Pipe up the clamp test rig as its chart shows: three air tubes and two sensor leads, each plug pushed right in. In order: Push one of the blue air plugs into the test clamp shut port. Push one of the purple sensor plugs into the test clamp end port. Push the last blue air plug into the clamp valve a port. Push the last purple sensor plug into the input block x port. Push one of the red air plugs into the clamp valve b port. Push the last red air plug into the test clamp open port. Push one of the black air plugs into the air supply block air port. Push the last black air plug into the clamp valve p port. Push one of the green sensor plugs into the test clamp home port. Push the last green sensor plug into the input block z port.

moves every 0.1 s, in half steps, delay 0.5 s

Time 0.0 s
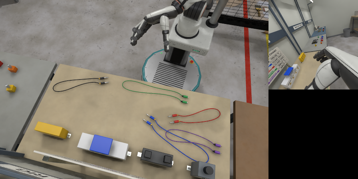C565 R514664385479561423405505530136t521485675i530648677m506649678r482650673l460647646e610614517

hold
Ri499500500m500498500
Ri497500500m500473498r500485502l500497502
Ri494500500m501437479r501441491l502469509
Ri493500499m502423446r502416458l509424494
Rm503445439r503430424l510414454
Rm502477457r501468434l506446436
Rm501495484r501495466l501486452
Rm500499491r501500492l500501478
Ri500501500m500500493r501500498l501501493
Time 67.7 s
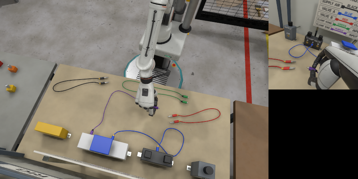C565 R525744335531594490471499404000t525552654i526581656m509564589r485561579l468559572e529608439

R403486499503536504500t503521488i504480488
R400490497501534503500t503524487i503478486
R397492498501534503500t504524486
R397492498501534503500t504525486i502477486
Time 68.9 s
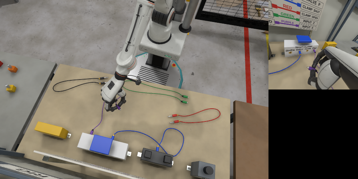C565 R468737334515596475416499446000t525553654i528580656m509564589r485561579l468559572e523608440

R398502496499530502500
R398506496498530504500
R398508496498532504500
R400510497496532503500
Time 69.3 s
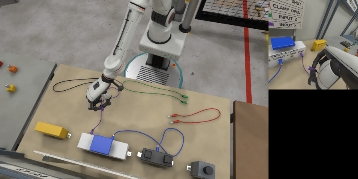C565 R446738333509596472406499466000t525553654i528580656m509564589r485561579l468559572e516612434

R403514496496532503500
R404522497496534503500
R414528496497536501500
R437540496497532501500
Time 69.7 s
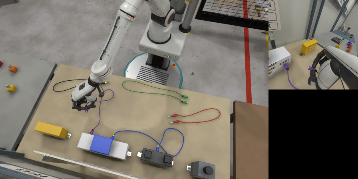C565 R423739332502596471401498487000t525553654i528580656m509564589r485561579l468559572e507618427

R455548492500526500500
R475546483500514500500
R488534476t505525486i503478487
R498518483
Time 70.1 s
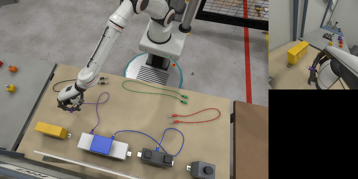C565 R402744331496595469401499512000t525553654i528580656m509564589r485561579l468559572e497628420

hold
hold
Rt504521489i504481490m500501499
Rt504517491i503485492m500501497r500501498l500501499
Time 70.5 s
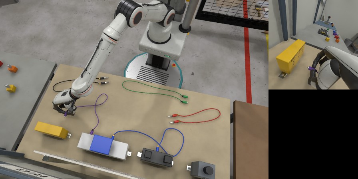C565 R393753328493595469404501527000t525553654i528580656m509564589r485561579l468559572e491640413

Rt503512494i502489495
Ri502490495m500500499r500501499
R504498500m500500501l501500501
R504498500500502500500
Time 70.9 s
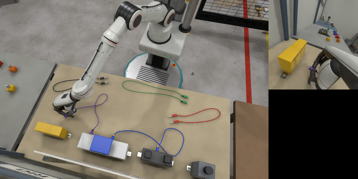C565 R393755327492595469404500527000t526553654i526580656m509564589r485561579l468559572e490643411

R502496501t501512494m500499502r500499501l501499501
hold
hold
hold
